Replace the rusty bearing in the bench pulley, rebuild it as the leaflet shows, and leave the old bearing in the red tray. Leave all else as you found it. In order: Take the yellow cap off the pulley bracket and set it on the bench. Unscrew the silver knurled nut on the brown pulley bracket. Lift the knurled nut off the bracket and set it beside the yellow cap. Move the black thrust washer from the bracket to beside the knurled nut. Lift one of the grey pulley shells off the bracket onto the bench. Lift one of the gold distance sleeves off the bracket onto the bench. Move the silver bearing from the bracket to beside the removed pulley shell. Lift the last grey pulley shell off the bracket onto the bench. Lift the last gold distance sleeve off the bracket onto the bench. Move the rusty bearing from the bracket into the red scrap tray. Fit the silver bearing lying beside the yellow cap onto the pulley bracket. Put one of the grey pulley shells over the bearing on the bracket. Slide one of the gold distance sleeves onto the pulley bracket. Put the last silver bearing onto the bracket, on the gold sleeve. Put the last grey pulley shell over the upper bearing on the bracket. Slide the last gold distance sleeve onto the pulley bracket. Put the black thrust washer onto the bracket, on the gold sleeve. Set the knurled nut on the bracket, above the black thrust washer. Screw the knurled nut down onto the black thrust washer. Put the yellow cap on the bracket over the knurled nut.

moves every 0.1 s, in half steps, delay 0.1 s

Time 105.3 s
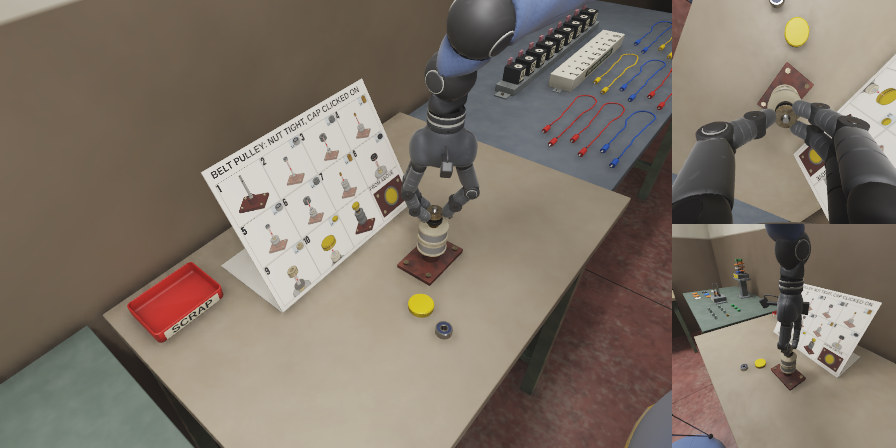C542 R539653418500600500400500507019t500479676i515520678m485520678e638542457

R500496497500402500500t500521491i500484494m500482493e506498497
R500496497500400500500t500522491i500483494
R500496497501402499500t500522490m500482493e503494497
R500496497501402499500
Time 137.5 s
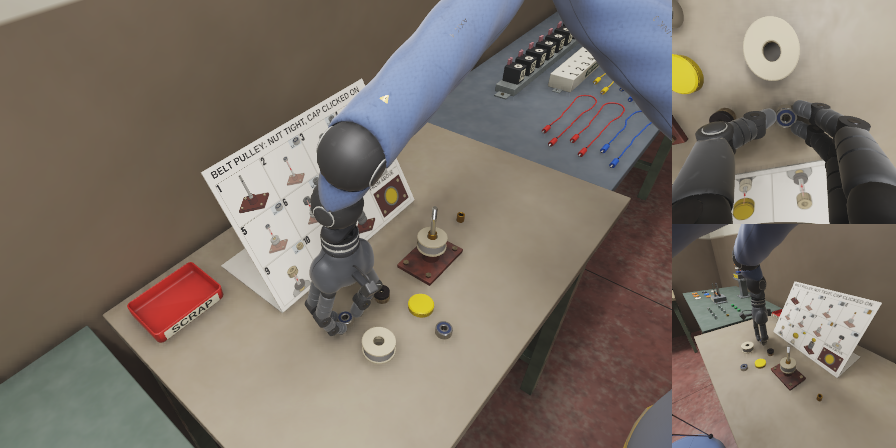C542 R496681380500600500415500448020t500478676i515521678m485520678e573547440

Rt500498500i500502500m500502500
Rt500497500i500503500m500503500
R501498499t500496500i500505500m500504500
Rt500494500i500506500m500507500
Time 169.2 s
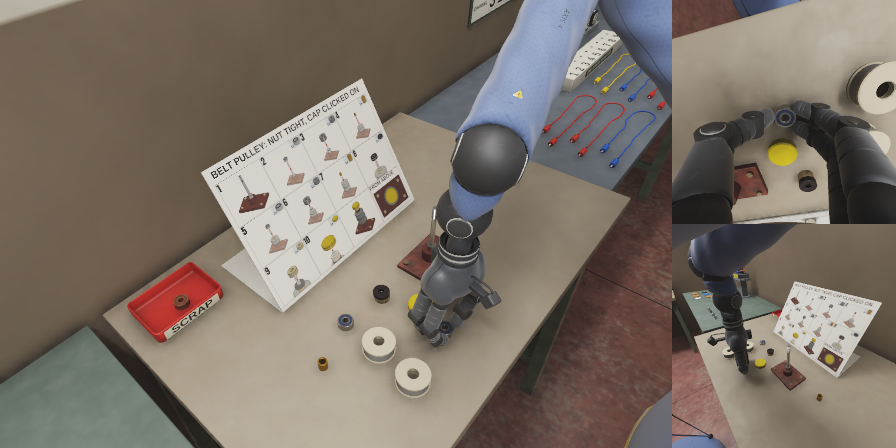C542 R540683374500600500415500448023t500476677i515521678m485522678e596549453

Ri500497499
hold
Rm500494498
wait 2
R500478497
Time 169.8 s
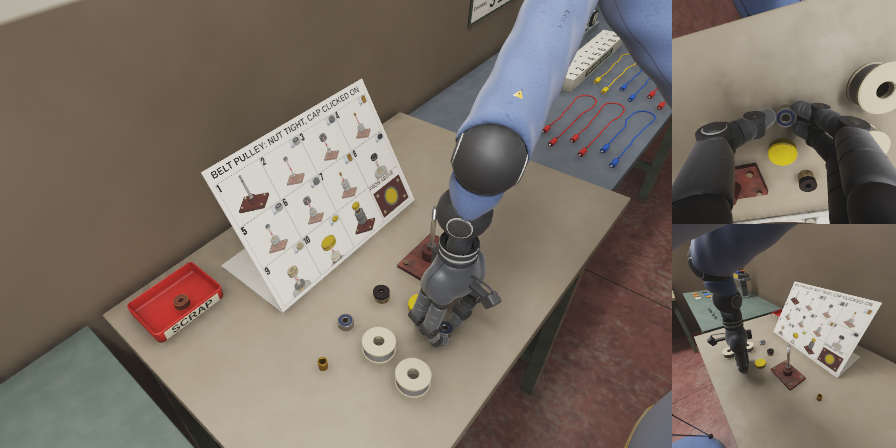C542 R540683374500600500415500448020t500478676i515521678m485521678e596549453

R500456497
R501428501e548458494
R501408510e566450492
R500396524t500507497i500496498e581452494
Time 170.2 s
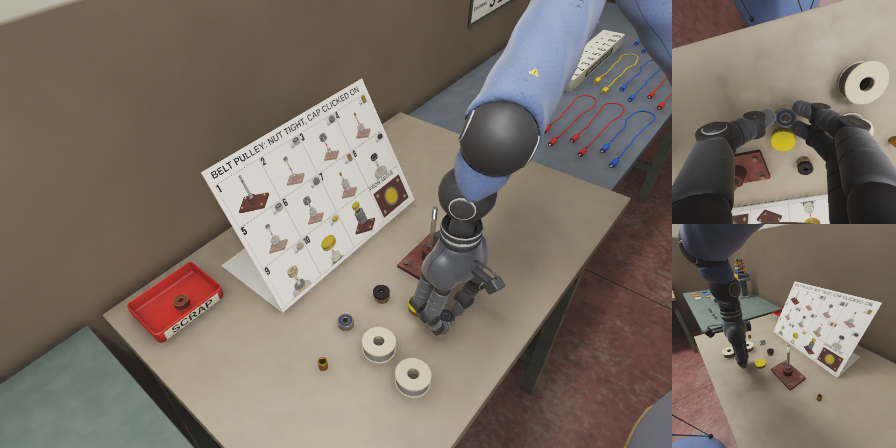C542 R540672375500600500415500448020t500478676i515521678m485521678e601544452

R500398538t500508497i500495498m500493498e589462497
R499406552t500509497i500494498m500492498
R500418565
R497430581
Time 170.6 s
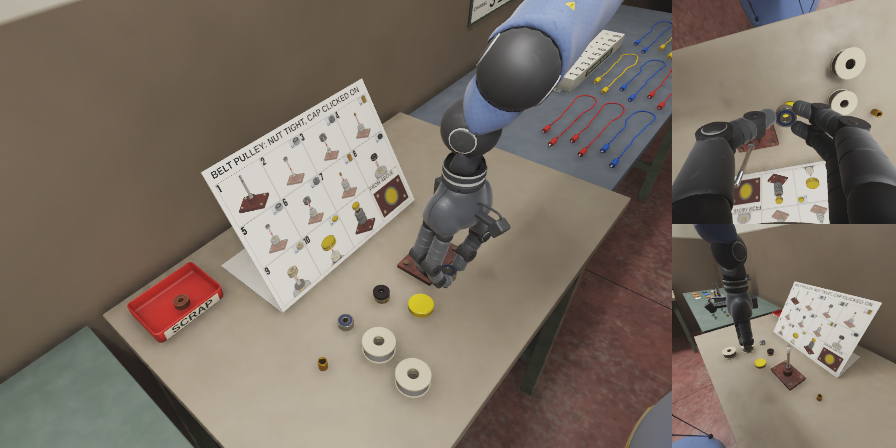C542 R540650386500600499415499448020t500478676i515520677m485521678e623535451

R498442591e573494504
R498460596e567478491
R498476599e557484492
R497494592e539506505
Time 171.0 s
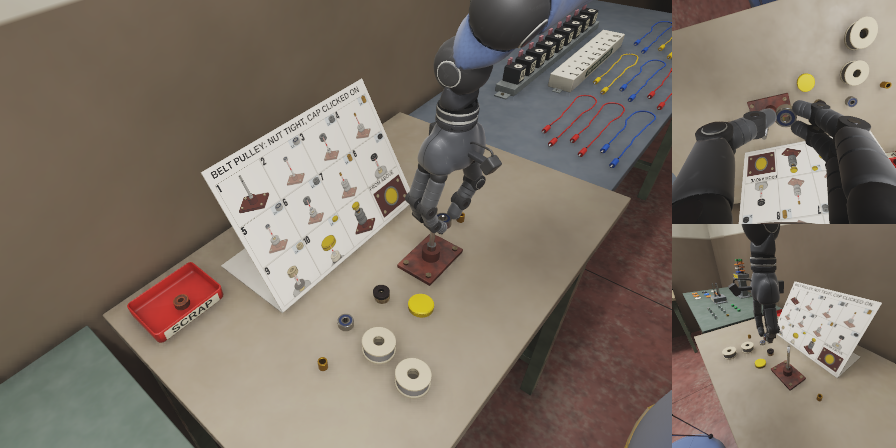C542 R540641404500600499415499448020t500478676i515520677m485521678e635533451

R498510578
R499518550
R500520521
R499512501
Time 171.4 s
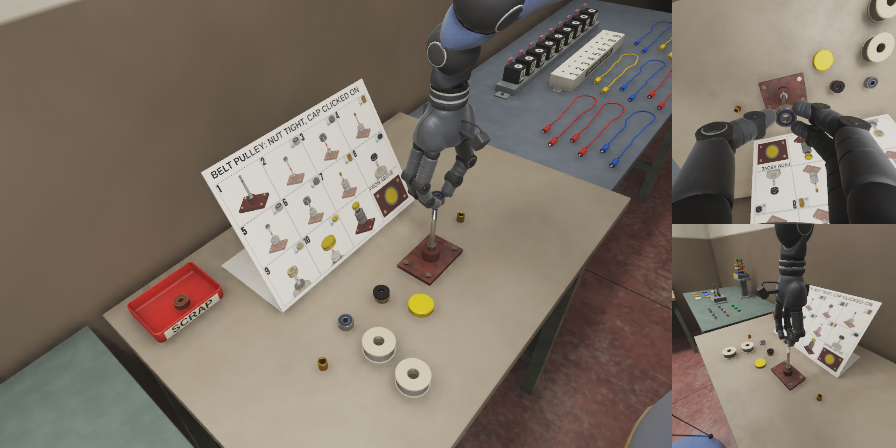C542 R540644418500600498415499448020t500478676i515520677m485521678e641535453

R499506496t500506498i500497499m500494498
R500502497503500500500
hold
hold
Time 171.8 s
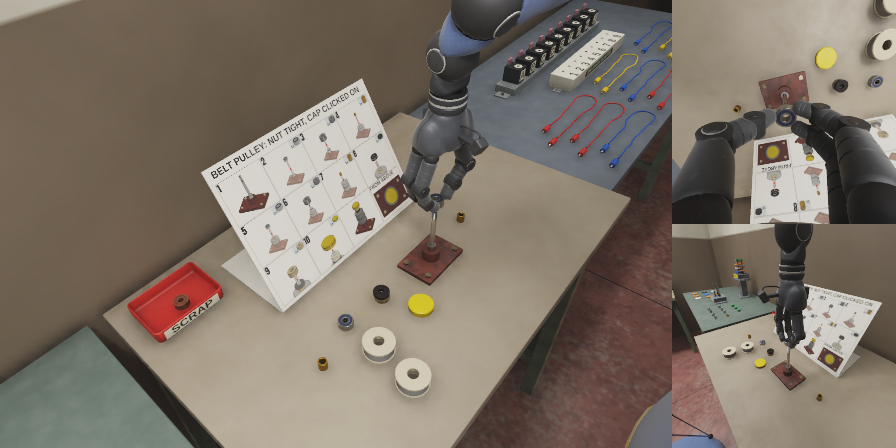C542 R539645418500600500415500448020t500478676i515520677m485521678e640536453

hold
R500504494
R500514494
R500524497
R500532497e494518511
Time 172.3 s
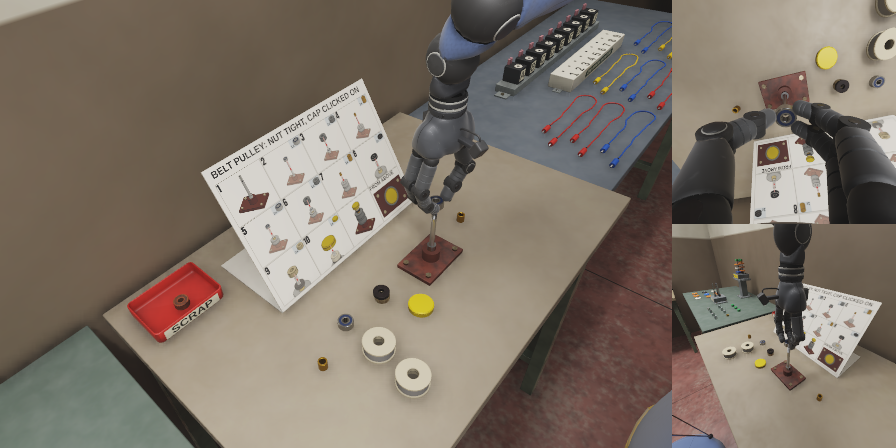C542 R539647418500600500415500448020t500478676i515520677m485521678e640537454

R500552497e489526515
R500572497e482536522
R500580497e480542526
R500572497t500507498m500493498e483540523
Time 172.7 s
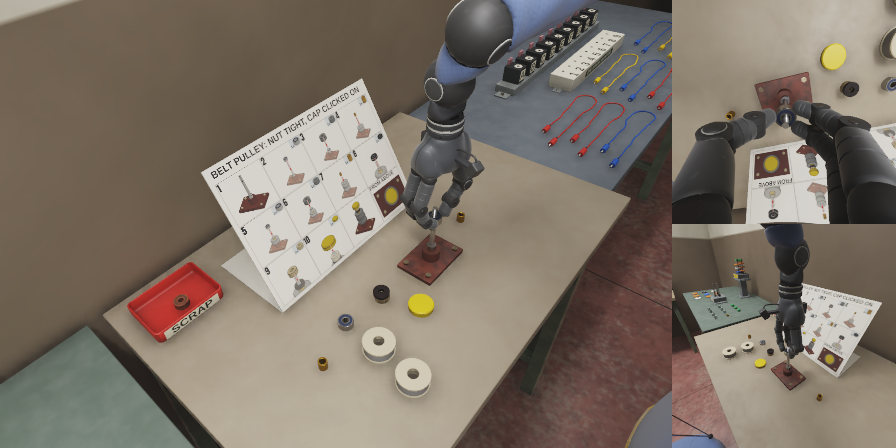C542 R539658418500600500415500448020t500478676i515520677m485521678e636541456

R500552497t500506498m500494498e489532518
R500528497t500505498i500498499m500495498e497522511
R502512496t500502500i500499500m500498500e501514507
R502506496t500499500i500501500m500501500e503510506
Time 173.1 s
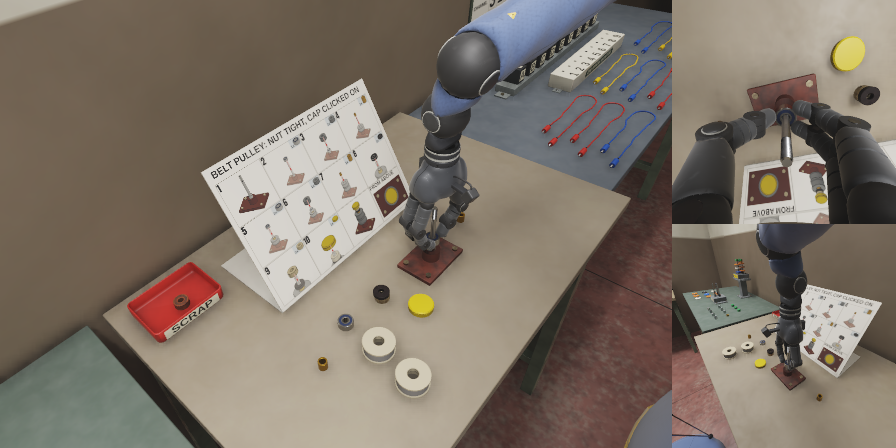C542 R539671418500600500415500448020t500478676i515520677m485521678e633547460

R500500497t500498500i500502500m500502500
Rt500497500i500504500m500503500
Rt500496500i500505500m500504500
Rt500494500i500506501m500507500
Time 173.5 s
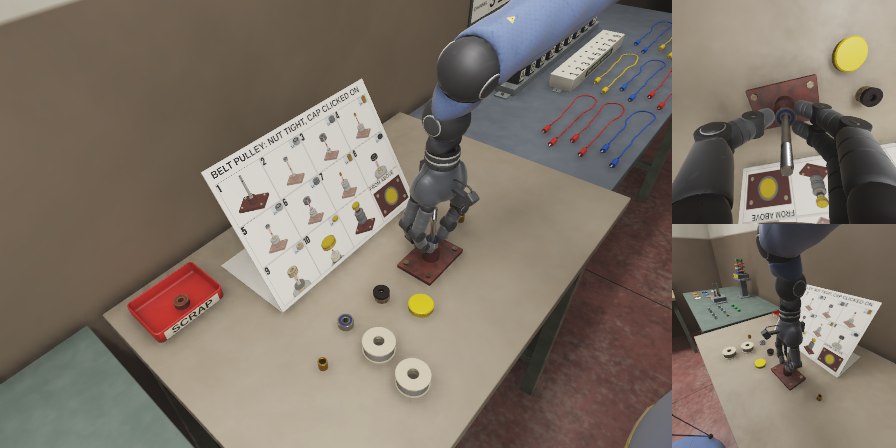C542 R539671418500600500415500448025t500476677i515522677m485523678e632547460

Rm500505500
hold
R500494497t500497500i500504500m500503500
R500478497t500489500i500512500m500511500
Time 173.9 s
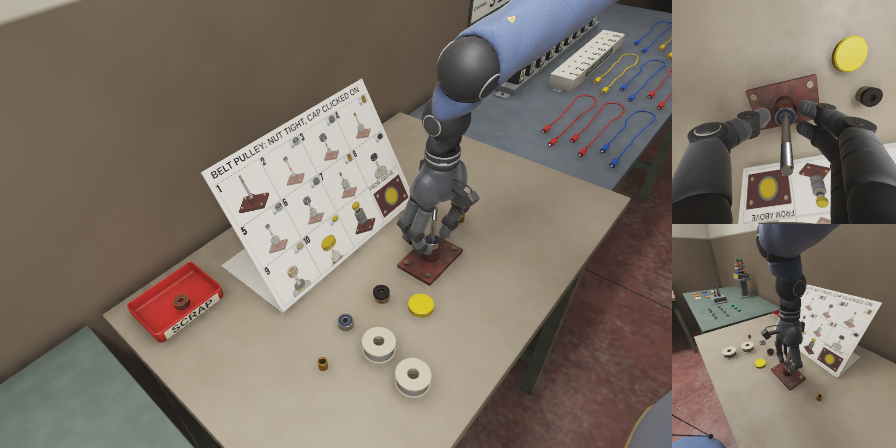C542 R539671418500600500415500448036t500470677i515528678m485529679e632548460

R500456497t500485500i500516500m500515500
R500430497e525472486
R502416496e528464480
R502412496e528464480
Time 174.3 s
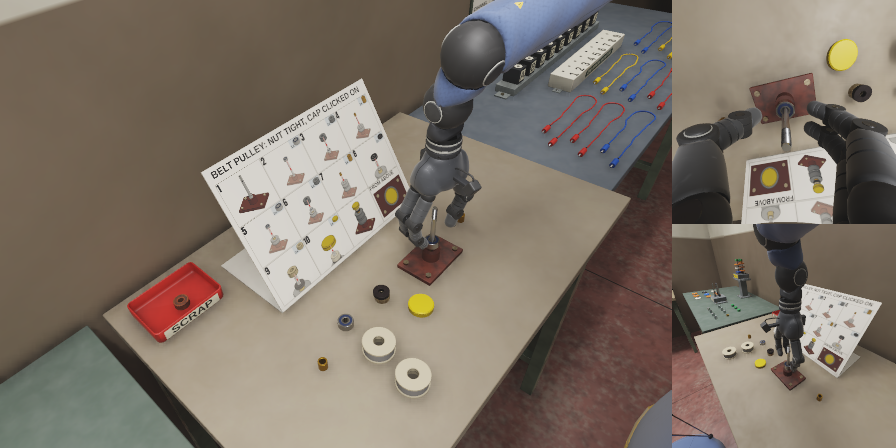C542 R539663418500600500415500448062t500457677i515541678m485541679e635544458

R502418496e524470481
R498434491e512476484
R495454477e499480487
R488470448e478476485
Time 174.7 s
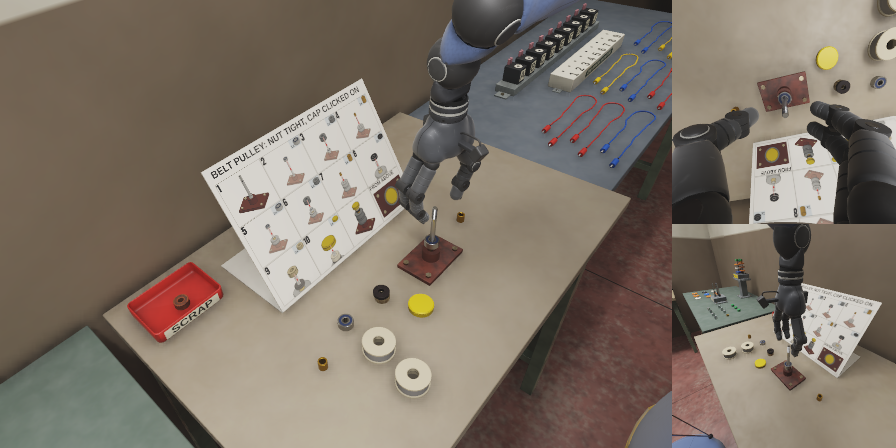C542 R539647418499600500415500448067t500455677i515544678m485544679e640537453

R482478417e458474481
R477488397e445474477
R476496390e437478478
R476504390e430480477
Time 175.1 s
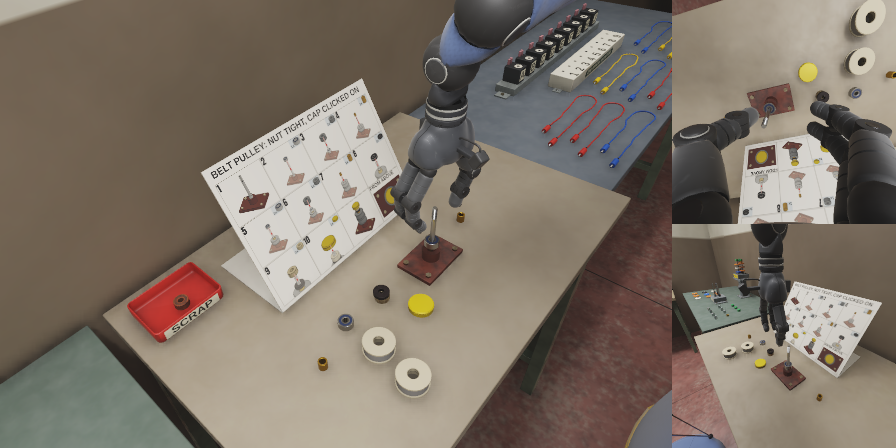C542 R536642403500600501415500448067t500455677i515544678m485544679e632530449

R476508390e426484475
R476516390e421488475
R476522390e416494473
R476532393e411500473
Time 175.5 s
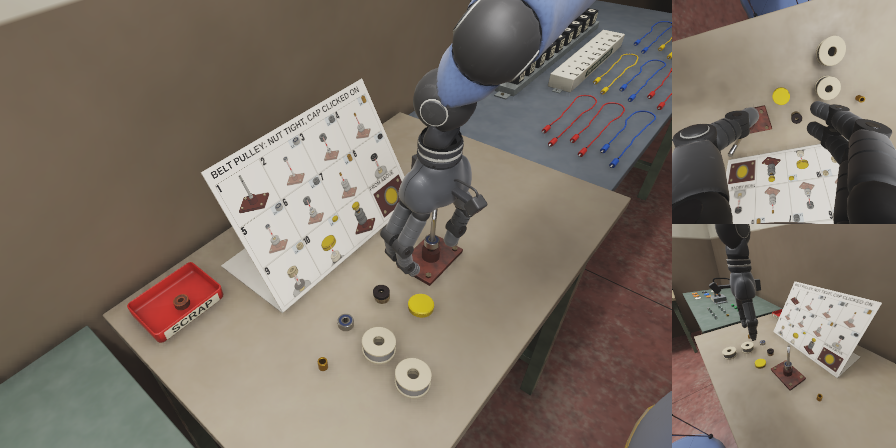C542 R530644381500600501414501448067t500455677i515544678m485544679e614525442

R477540394e404506471
R478554401e399516472
R482566414e401528477
R486574437e413538487
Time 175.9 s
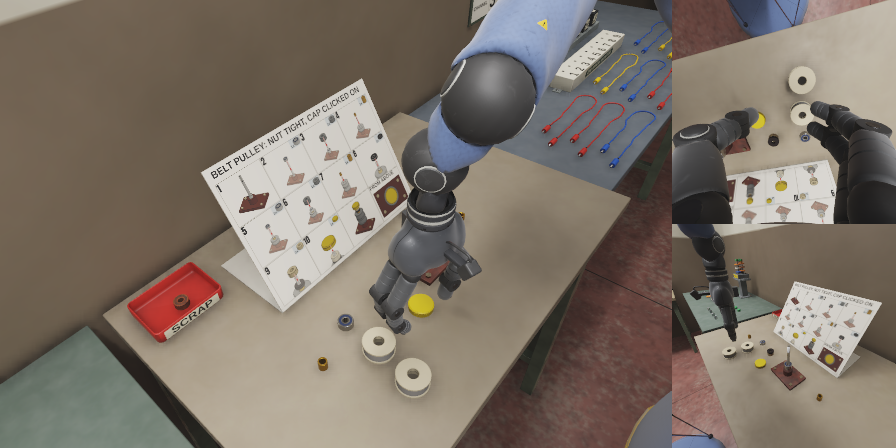C542 R525653359500600501414501448067t500455677i515544678m485544679e593524433

R491572460e431540498
R495554480e457536506
R500532492e478526509
R502514496499500501500e495516510
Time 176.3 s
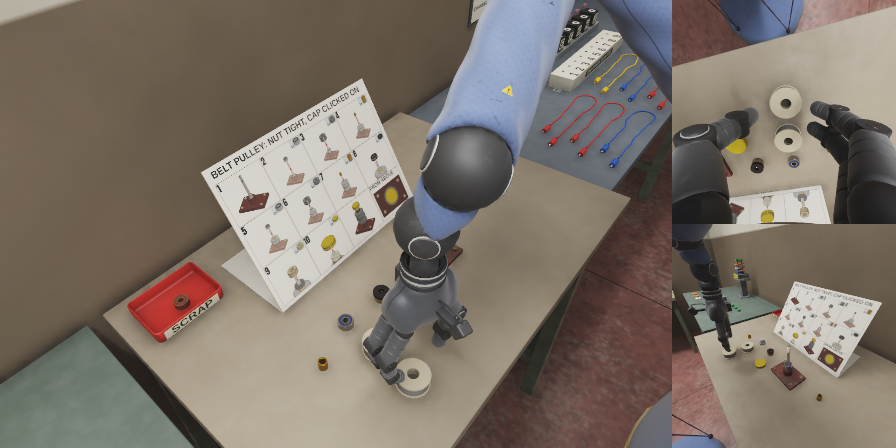C542 R523667350501600501414501448067t500455677i515544678m485544679e576531430

R500506497e500508508
hold
hold
hold
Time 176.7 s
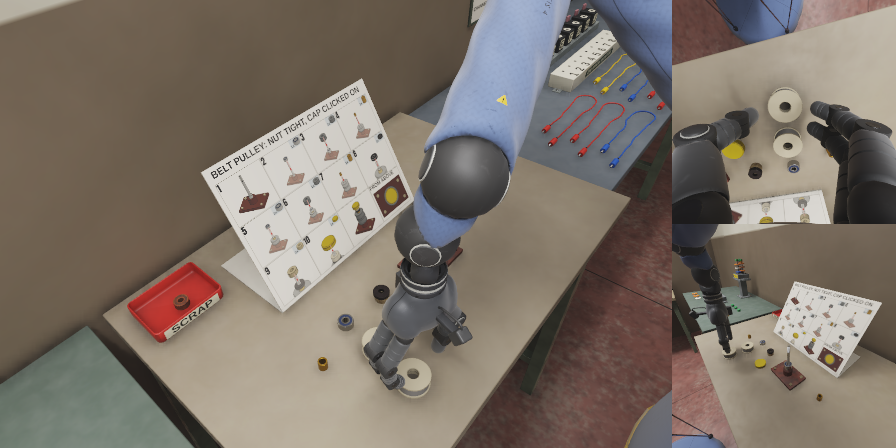C542 R523669350500600500415500448067t500455677i515544678m485544679e575532431

hold
R500516497
R500534497
R500550497
R500550497e471534507
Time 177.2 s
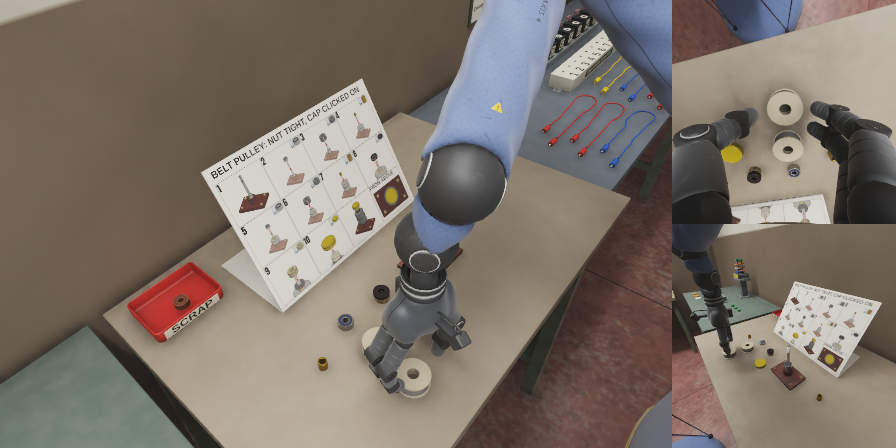C542 R523673350500600500414500448067t500455677i515544678m485544679e573535431

R502540496e477528505
R500522497t500504500i500496500m500496500e488518505
R500510497i500497499m500497499e495512507
R500504497t500503500i500497500m500496500
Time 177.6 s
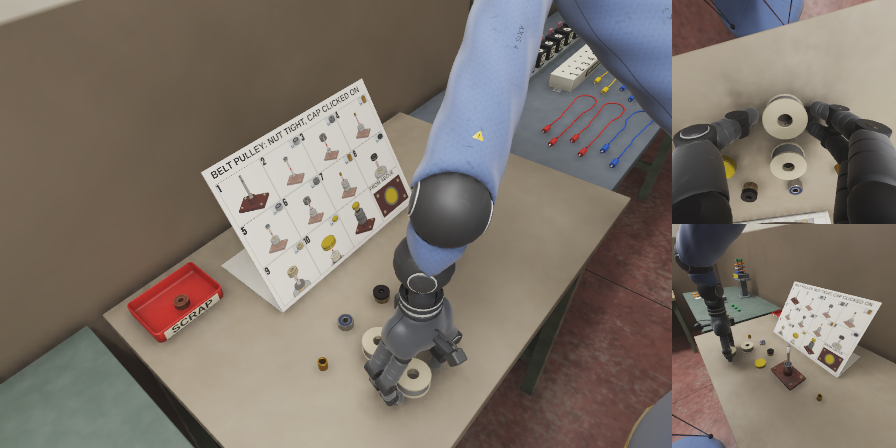C542 R523682350500600500414500448066t500455677i515544678m485543679e568540432

Rt500504499i500497499m500496499
Rt500509498i500493499m500492499
Rt500502500i500499500m500499500
Rt500505500i500496500m500496500
